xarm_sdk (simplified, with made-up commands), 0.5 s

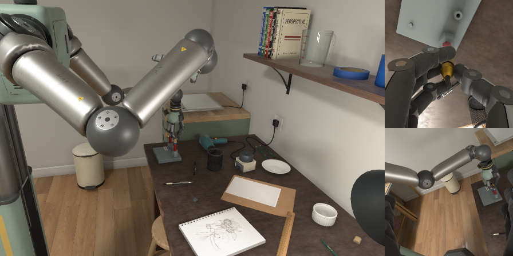R 496 -56 1354, -12 96 -25, 92 1 -38, 126, tips 0 -75 145, 23 74 147, 0 74 147, -23 74 147. L 579 366 903, 1 0 -100, 92 39 1, 10, tips 0 13 145, 23 -2 145, 0 -15 147, -23 -3 145. Base. Camera 313 -984 1520, 24 89 -38, 97 -25 3
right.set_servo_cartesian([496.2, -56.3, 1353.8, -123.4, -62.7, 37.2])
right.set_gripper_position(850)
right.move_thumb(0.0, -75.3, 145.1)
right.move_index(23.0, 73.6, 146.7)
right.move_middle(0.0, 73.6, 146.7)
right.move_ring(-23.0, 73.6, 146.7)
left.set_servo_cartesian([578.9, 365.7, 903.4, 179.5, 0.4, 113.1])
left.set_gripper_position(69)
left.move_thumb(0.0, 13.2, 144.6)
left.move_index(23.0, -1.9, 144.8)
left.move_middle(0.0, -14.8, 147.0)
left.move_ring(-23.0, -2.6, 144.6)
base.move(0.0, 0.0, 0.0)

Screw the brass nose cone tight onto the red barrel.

right.set_servo_cartesian([496.4, -56.3, 1353.7, -123.4, -62.7, 37.2])
left.set_servo_cartesian([579.5, 363.1, 903.1, 179.5, -0.5, 56.1])
left.set_gripper_position(0)
left.move_thumb(0.0, 9.8, 143.7)
left.move_index(23.0, -2.2, 144.9)
left.move_middle(0.0, -8.6, 145.0)
left.move_ring(-23.0, -2.9, 144.6)
